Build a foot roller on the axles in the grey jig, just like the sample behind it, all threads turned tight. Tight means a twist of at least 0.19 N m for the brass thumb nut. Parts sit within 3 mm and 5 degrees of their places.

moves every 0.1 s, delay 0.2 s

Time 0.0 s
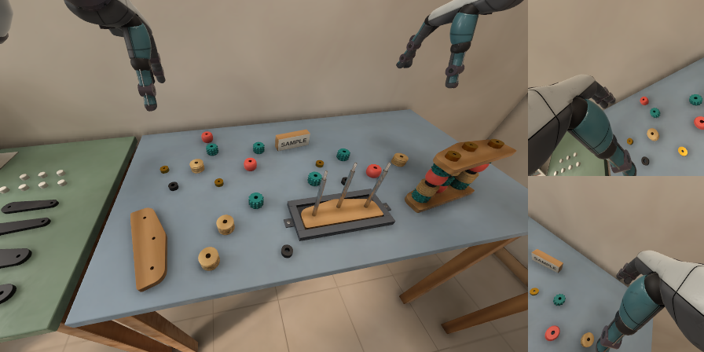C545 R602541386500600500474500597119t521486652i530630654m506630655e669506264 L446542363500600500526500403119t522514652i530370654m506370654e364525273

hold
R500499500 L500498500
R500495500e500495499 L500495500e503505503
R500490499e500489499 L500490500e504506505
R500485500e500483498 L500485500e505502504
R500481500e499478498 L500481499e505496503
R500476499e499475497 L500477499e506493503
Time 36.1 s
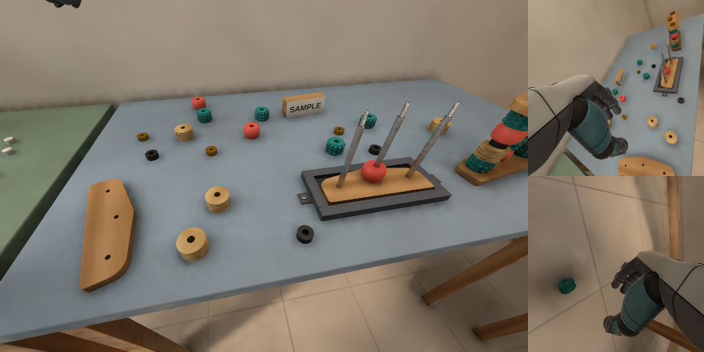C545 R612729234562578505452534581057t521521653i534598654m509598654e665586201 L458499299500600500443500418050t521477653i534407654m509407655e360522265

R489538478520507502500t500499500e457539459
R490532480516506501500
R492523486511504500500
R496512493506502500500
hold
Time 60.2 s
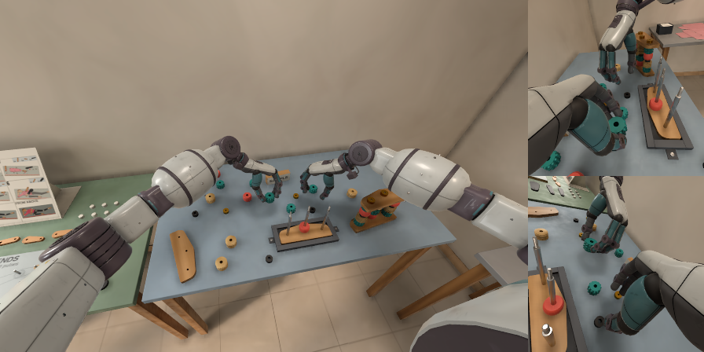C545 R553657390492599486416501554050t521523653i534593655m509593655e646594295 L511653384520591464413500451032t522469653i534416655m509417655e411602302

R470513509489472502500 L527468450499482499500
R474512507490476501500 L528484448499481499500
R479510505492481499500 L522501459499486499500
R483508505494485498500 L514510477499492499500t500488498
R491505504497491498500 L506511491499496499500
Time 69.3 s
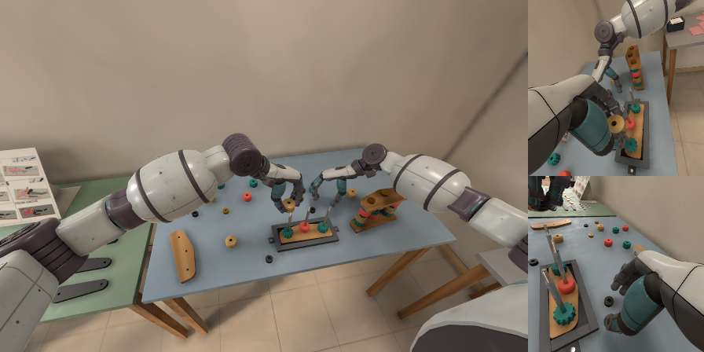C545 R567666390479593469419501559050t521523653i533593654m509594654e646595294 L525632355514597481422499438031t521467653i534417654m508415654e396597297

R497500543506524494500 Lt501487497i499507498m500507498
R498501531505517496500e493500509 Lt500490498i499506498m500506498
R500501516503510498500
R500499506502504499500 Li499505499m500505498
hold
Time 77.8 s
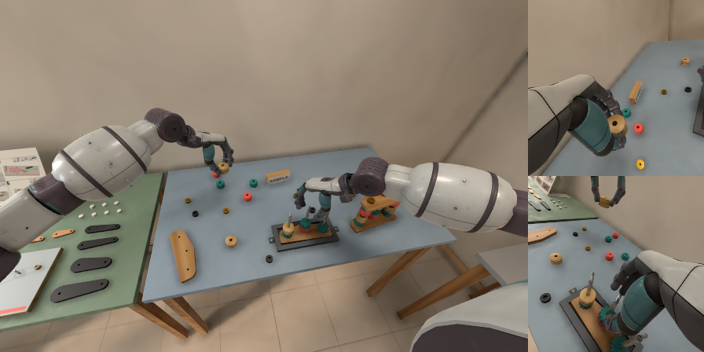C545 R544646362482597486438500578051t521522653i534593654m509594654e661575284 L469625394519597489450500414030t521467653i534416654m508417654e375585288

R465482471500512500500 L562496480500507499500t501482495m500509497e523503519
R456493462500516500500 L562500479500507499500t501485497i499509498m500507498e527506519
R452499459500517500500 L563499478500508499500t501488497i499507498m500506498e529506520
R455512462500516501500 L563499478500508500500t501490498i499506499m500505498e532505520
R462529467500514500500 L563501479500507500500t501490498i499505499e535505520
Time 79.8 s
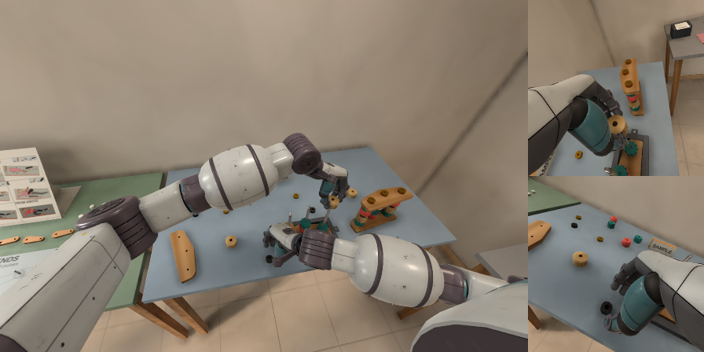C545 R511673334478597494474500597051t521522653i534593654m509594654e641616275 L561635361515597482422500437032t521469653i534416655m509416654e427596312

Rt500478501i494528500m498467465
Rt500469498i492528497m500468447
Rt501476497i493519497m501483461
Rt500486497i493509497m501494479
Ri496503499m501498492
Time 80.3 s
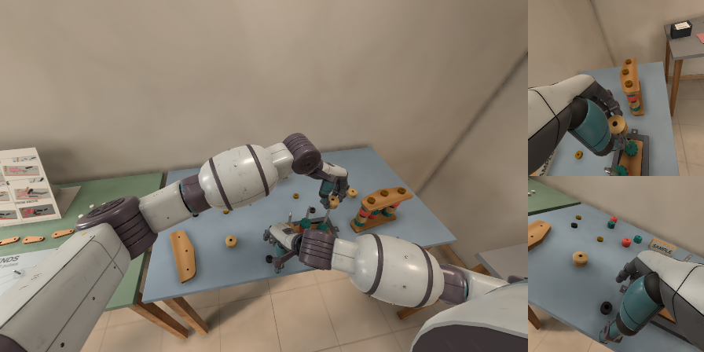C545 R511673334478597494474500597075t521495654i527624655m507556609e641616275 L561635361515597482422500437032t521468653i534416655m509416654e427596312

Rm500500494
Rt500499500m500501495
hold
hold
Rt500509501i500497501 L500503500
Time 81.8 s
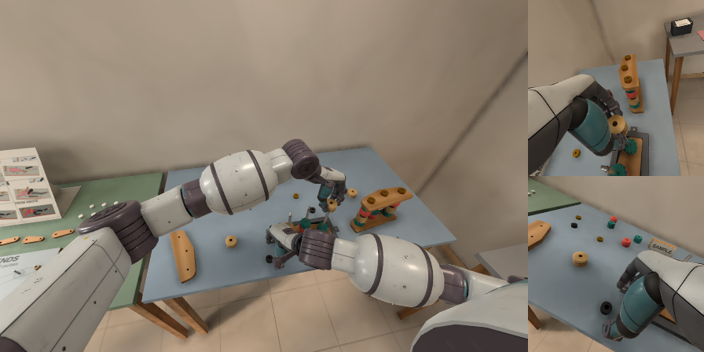C545 R511673334478597494474500596045t522514651i521604653m508554593e641616275 L561639361515597482422500437032t521468653i534416655m509416654e427598310

Rt502506490i503491488
Rt501508494i502491493
Rt500506497i501497498
Rt499502499i500497500
Ri500498500
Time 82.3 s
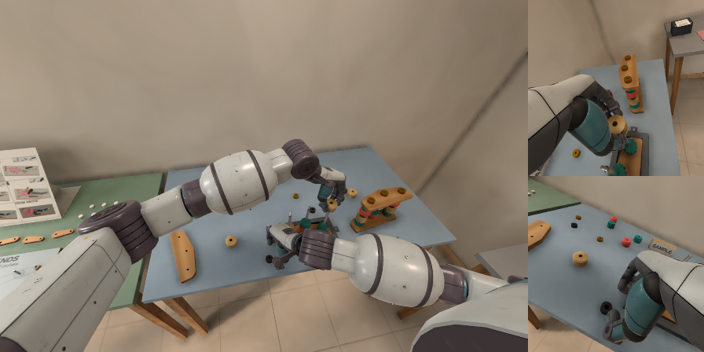C545 R511673334478597494474500596025t525526634i525588635m508554593e641616275 L561639361515597482422500437032t521468653i534416655m509416654e427598310

Rt500500499
Rt500501500i500499500 L500508500e500500500
Rt500503499i500498499m500500499 L500522500
Rt500501500i500500501m500500501 L500533500
Rt500501500i500499500m500500501 L500537500
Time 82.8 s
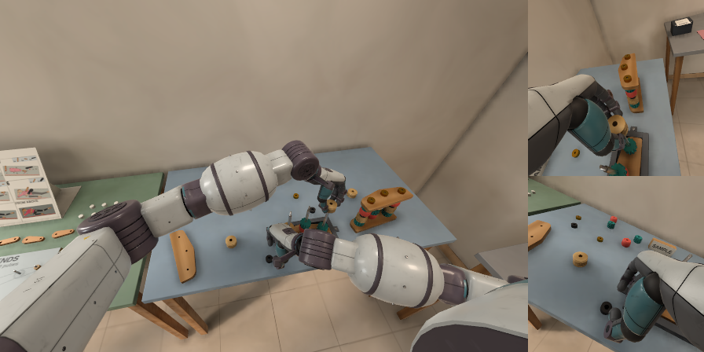C545 R511673335478597494474500596022t524528633i525586635m508554593e641616275 L561642361515597482422500437032t521468653i534416655m509416654e427598311

Rt500501500i500501500m500500501 L500536500
L500536500501500500500
Rt500501500 L500533500e503511493
L500528499
L500519500t501495499i499503499m500502499
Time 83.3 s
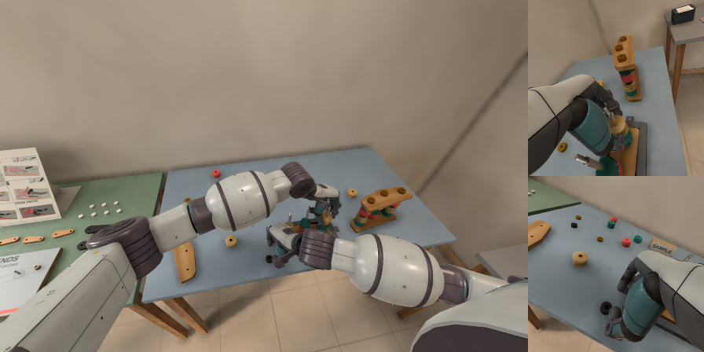C545 R511673334478597494474500596020t524530633i525586635m508554593e641616275 L561661361515597482422500437032t521468653i534416655m509416654e429607306

Lt501500500i500501500m500501500
Lt500501500i500499500m500499500
L499500500
Lt500501500i500499500m500498500
Li500498500
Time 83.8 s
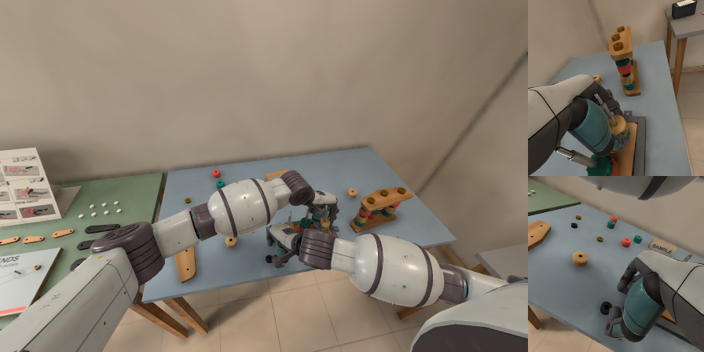C545 R511673335478597494474500596020t524530633i525586635m508554593e641616275 L561667361515597482422500437035t521470653i534415655m509415655e430609304

Lt500505500i500494500m500494500
Lt500507500i500492500m500493500
Lt500506500
Li500497500m500497500
hold
hold
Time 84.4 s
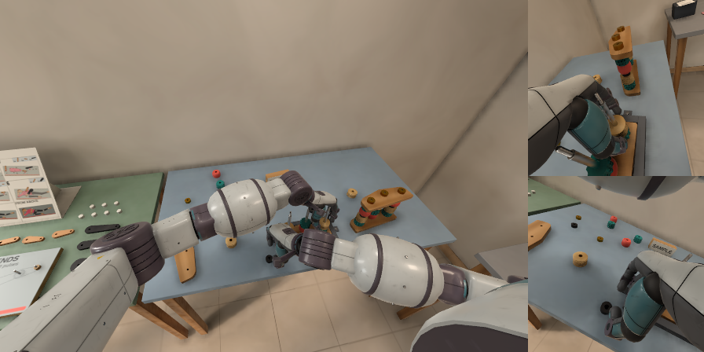C545 R511673334478597494474500596020t524530633i525586635m508554593e641616275 L561667361515597482422500437048t521476653i534407655m509408655e430609304

R499508500
R496522499e494508497
R494531498e491513494
R493530498e490514493
R495521498t500503500i500497500e493510494 L500492500
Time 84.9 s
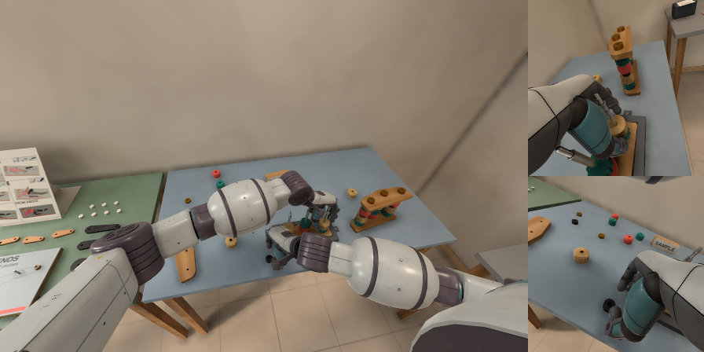C545 R510679334478597494474500596020t524530633i525586635m508554593e640618275 L561667361515597482422500437050t521477653i534407655m509407655e430609304

R498510499t500507500i501494500e497504497 L500478500
Rt500510500i501491500 L500461500
Rt500502499i500498499m500500499 L500446500
Rt501507497i501493497m500500496 L498441499e493473515
Rt502513494i503488493 L495442499e491471515
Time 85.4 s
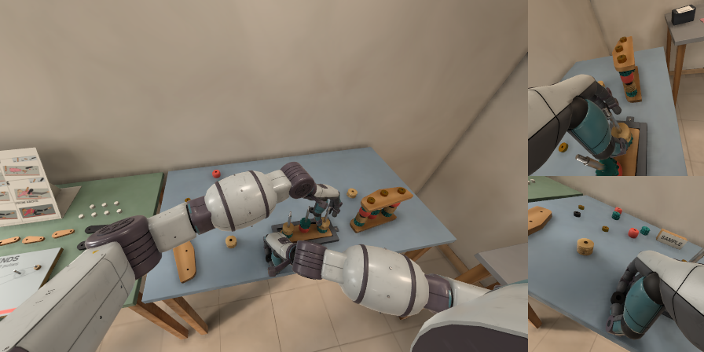C545 R509686334478597494474500596010t524537633i526580635m508554593e637622273 L561655361515597483423500437050t521477653i534407655m509407655e428606306

Rt501510497i502490496m500500496 L482452495500501501500
Rt501506498i501493498m500500496 L464465489501501502500
Rt500504499i500494499m500500496 L448476485502501502500
Rm500500496 L441482483503501502500
Ri501494498m500500496 L438486482502501503500e445487479
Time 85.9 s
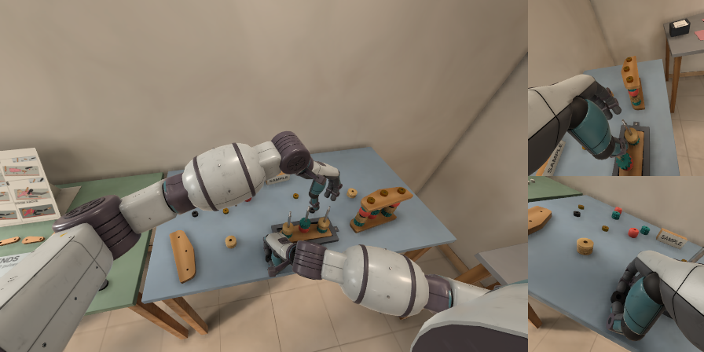C545 R508686334478597494474500596008t524539632i526579634m508554587e636622272 L550630358513598484422500437050t521477653i534407655m509407655e419594310

Rt501507498i501492497m501500496 L438489482502502503500e445486476
R500493500t502509497i502491496m501500496 L438492482502502503500e446488471
R501481500t501505498i501494497m500500496 L438497481502501503500e448490466
R503464504500498500500i501495498m500501497 L437498481502501503500e449488462
R508452507500495500500 L437500481502502503500e450488459
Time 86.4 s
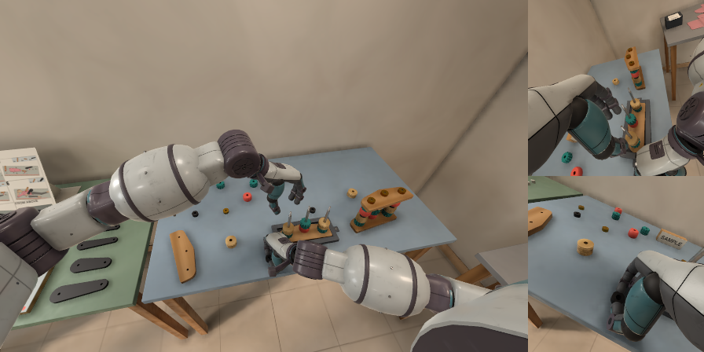C545 R509684333478597494474500596008t524538632i526579634m509555581e637622273 L518624349508599490421501439050t521477653i534407655m509407655e390588298

R513443511500492500500t501507498i501494498 L437501481502502503500e452488455
R516440513500490499500t501508497i501492497 L437502481502501503500e455487452
R520441518500487500500t501510496i501490496 L438501482503501503500e458485449
R526446521499483500500t501512495i502489494 L439502482502501503500e461484448
R532455527499480500500t502513495i503487494 L448501485502501503500e469484455
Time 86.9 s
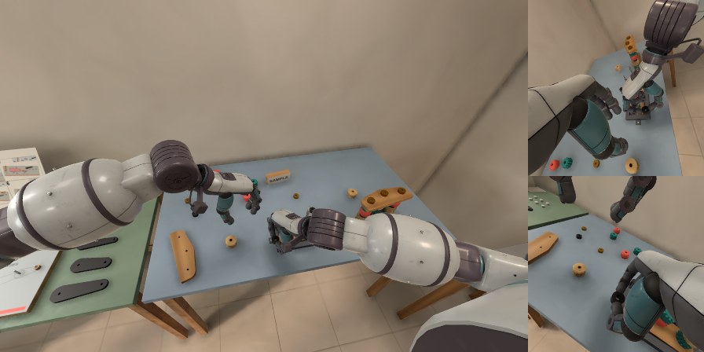C545 R514657338479597492462499592009t524538632i526579635m509555579e646606282 L484623340504600496419501441050t521477653i534407655m509407655e363582275

R536469531499477500500t502515494i503486493 L463501489
R538480533499476500500 L477501493500501501500
R539488534499476501500t503517494i502484493 L488501498500500501500
R537495534499477501500 L496500500
R529504527499482501500 L500500500
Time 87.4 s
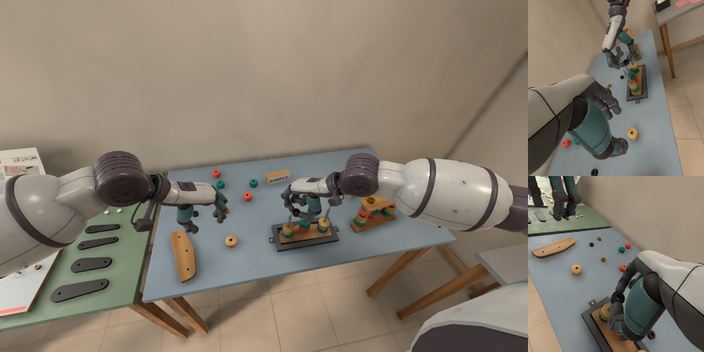C545 R532639353485598484429501570008t523539632i527578634m509555579e659575288 L463624334501600500419500442050t521477653i534407655m509407655e349576255

R518512516500489500500e498501504
R508512507500495500500t503514493i503486493
R503505502
Rt502511495i502489495
Rt502507498i501492497m500501499
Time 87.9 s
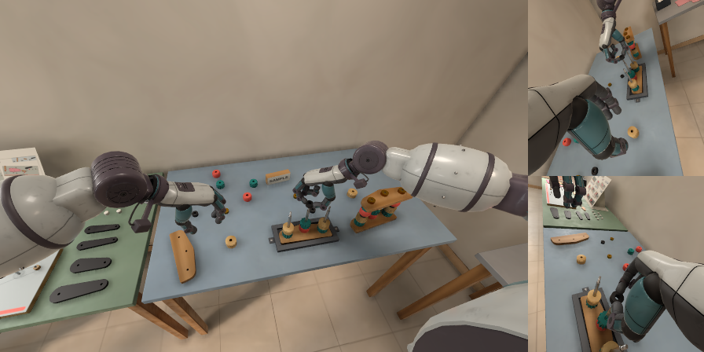C545 R543642361488597480415500552007t524539633i527578635m509555579e659571289 L463624333500600499419500442050t521477653i534407655m509407655e348575253

R500501500t501504499i500495498
R501503502
R501505503t501505498
R501507502
R500507501
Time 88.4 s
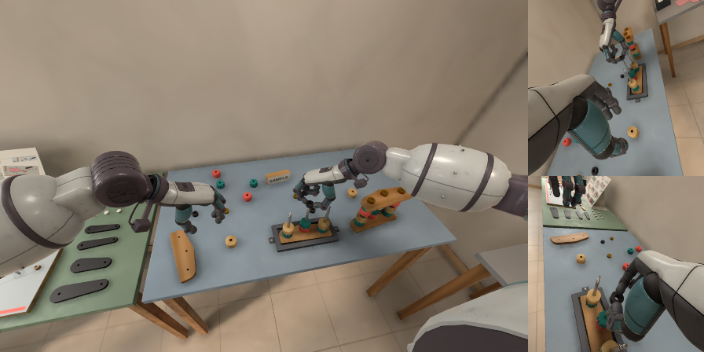C545 R544642362488597480415500552009t524538633i526578635m509556578e659571290 L463624334500600499419500442050t521477653i534407655m509407655e348575254

R500507500
R500507500
R500506499
hold
R500500500
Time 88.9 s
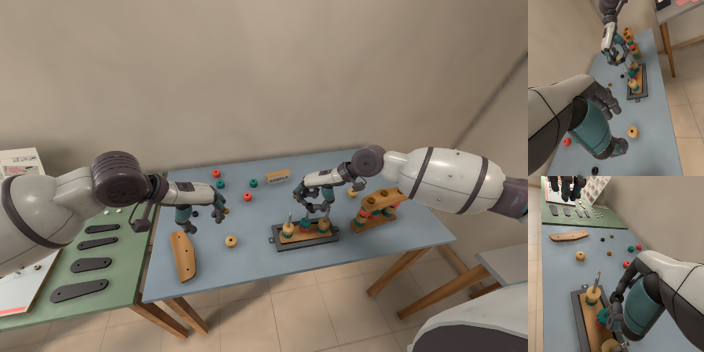C545 R544646362488597480415500552009t524538633i526578635m509556578e659573290 L463624334500600499419500442050t521477653i534407655m509407655e348575254

hold
R500500500
R500508500
R500519500
R500527500
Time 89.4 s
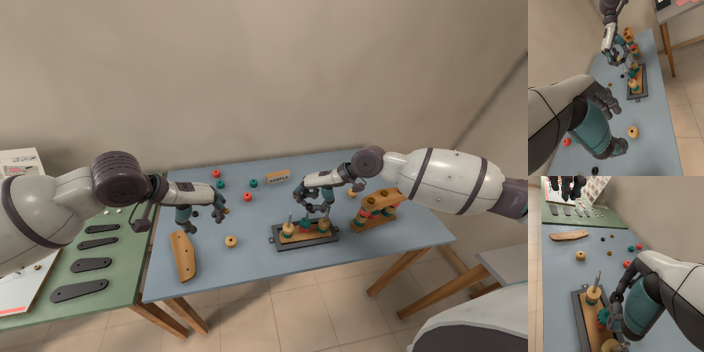C545 R544647362488597480415500552009t524538633i526578635m509556578e659573290 L463624334500600499419500442050t521477653i534407655m509407655e348575254

R500528500
R500528500
R500528500
R500525500t501507497i501493497m500499501
R500520500t501506498i501495498
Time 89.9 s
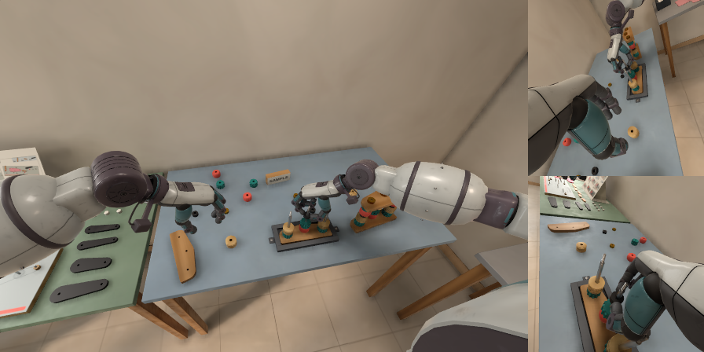C545 R544661362488597480415501552009t525538633i526578635m509556578e656579290 L463624334500600499419500442050t521477653i534407655m509407655e348575254

R500511500t500503499i500498499m500500501
R500504500t500500501i500501500m500501499
Rt500499500
Rt500499500i500501500
Rt500498500i500501500
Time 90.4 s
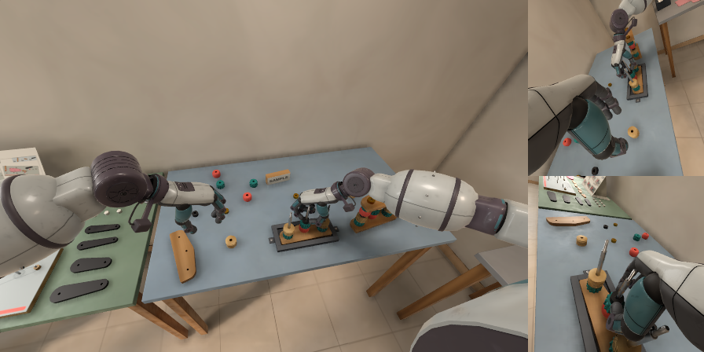C545 R544667362488597480415500552010t525538633i526579635m509556578e655583290 L463624334500600500419500442050t521477653i534407655m509407655e348575254

Rt500497500i500502500
Rt500494502i499505500
Rt500494502i499505500
Rt500495501i499505500
Rt500496501i500501500
Ri500499500
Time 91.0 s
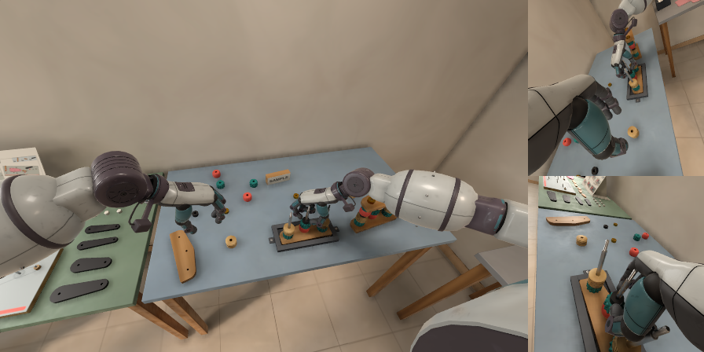C545 R544667362488597480415500552017t525533633i526584635m509557578e655583290 L463624334500600499419500442050t521477653i534407655m509407655e348575254

Rt499497501
Rt499498501
hold
R501489500t499499501
R501473500
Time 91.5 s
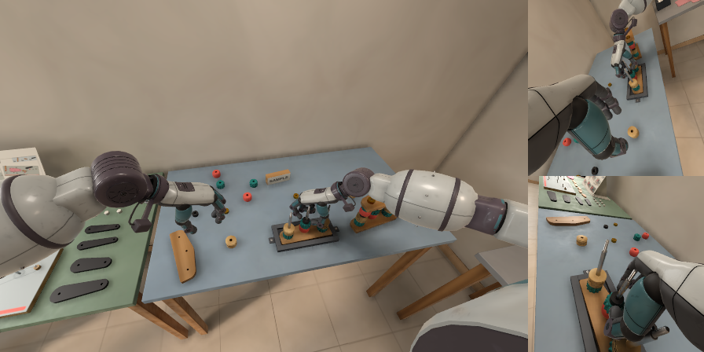C545 R544667362488597480415500552020t525531633i525584635m509557578e655583290 L463624334500600499419500442050t521477653i534407655m509407655e348575254

R500453501t500501500m500499502
R500440501t500500499i500501500m500499504e509471502
R505445510500498500500i500502500m500499507
R511461523500497500500m500500507
R520481540499495500500m500500507
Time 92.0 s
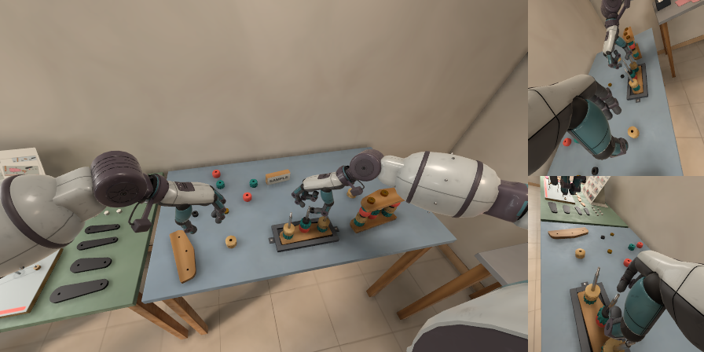C545 R544646363488597481415500552019t524530633i525585635m509556580e658575290 L463624334500600500419500442050t521477653i534407655m509407655e348575254

R526496555499494500500m500500507
R525519552499494500500t500500501m499499506
R519542539500496500500
R511558522500497500500m500499502
R506565510m500500501e483528506
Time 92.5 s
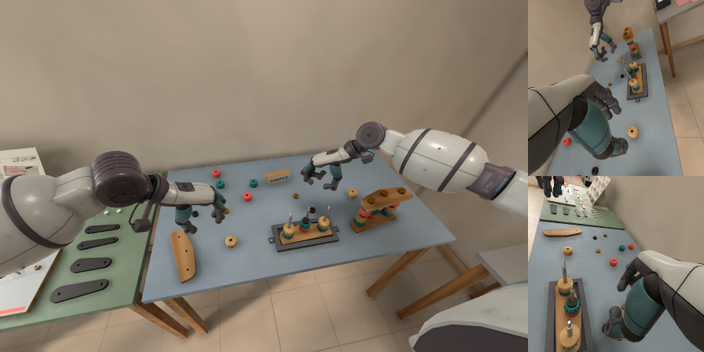C545 R555644385490597479410500544020t524530633i525586635m508555591e652578297 L463624334500600499419500442050t521477653i534407655m509407655e348575253

R503558505
R502545503
R501526501
R500511500501500499500
hold
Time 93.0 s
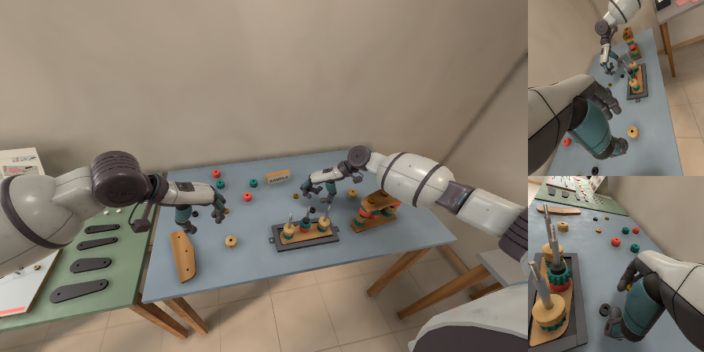C545 R558672390490597478409500542020t524530634i525586635m508554593e644592300 L463623333500600500419500442050t521477653i534407655m509407655e348575253

hold
R498515496
R497529493
R497534492
R497526495t500502500i500499501
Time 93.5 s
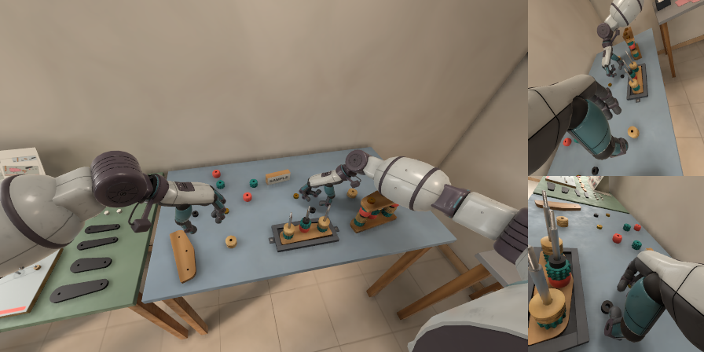C545 R558677389490597479409500542020t524530634i525586635m508554593e643594300 L463623334500600500419500442050t521477653i534407655m509407655e348575254

R499515497t500505500i500495501
R499505498t500509500i501492501
Rt500509500i501495500
Ri501495500
Rt500497499i500497499
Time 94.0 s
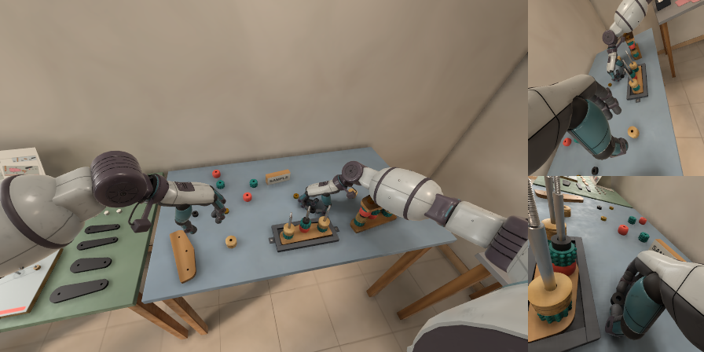C545 R557686387490597479409500542011t524536633i526580636m508554593e640599299 L463623334500600500419500442050t521477653i534407655m509407655e348575254

Rt500503497i501490496m500500497
Rt501510494i502485492m500499496
Rt502513494i503486492
Rt501513496i502487495m500500496
R500500500t501508498i502491497m500500496
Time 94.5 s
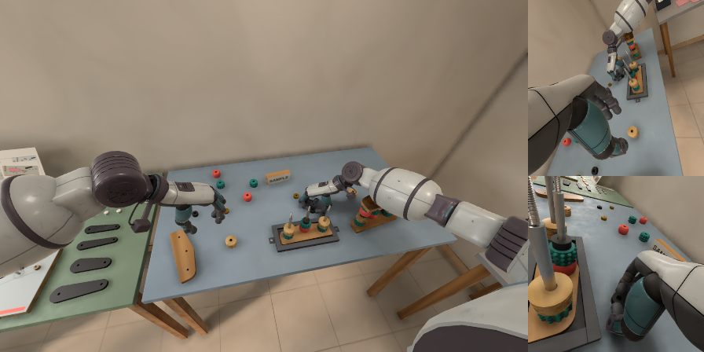C545 R557686387491597479409500542008t524537632i526577634m508554590e640599299 L463624333500600499419500442050t521477653i534407655m509407655e348575253

Rt500506499i501493498m500500496
Rm500500496
Rt501505498m501500496
R500499500t500506498m501500496
R500486500t501507497i502492496m500500497
